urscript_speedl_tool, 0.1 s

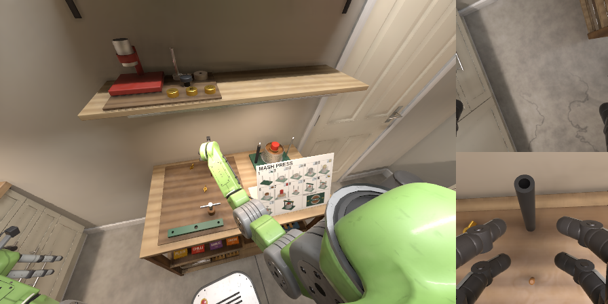R -107 665 612, -13 77 62, 98 1 19, 42, tips 18 -29 146, 18 29 146, -18 29 146, -18 -28 146. L -641 601 89, -16 96 23, 97 19 -15, 126, tips 18 74 147, 18 -74 147, -18 -74 147, -18 74 147. Base. Head -21 46. Camera 1676, 0 72 69, 100 0 0

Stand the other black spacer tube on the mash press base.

speedl(in_tool([0.005, -0.040, 0.105, 0.05, 0.14, -0.11]), a=5) # right
rq_move(169) # right
set_thumb([0.000, 0.000, 0.000]) # right
set_index([0.000, 0.000, 0.000]) # right
set_middle([0.000, 0.000, 0.000]) # right
set_ring([0.000, 0.000, 0.000]) # right
speedl(in_tool([0.000, 0.000, 0.000, 0.00, 0.00, 0.00]), a=5) # left
rq_move(0) # left
set_thumb([0.000, 0.000, 0.000]) # left
set_index([0.000, 0.000, 0.000]) # left
set_middle([0.000, 0.000, 0.000]) # left
set_ring([0.000, 0.000, 0.000]) # left
set_base([0.000, 0.000, 0.00])
set_head([0.00, 0.00])
